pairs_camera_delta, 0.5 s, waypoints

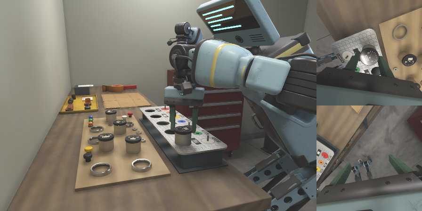R 140 -236 1291, 0 97 24, 32 -23 92, 110. L 76 66 659, 0 97 23, -96 -7 27, 53. Base. Camera 1152, 0 -97 -24

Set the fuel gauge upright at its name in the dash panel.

R: position x=+0 y=+0 z=+0 | L: position x=+0 y=+34 z=+8 rotation rx=+0.0 ry=+0.0 rz=-0.1 grip=-11
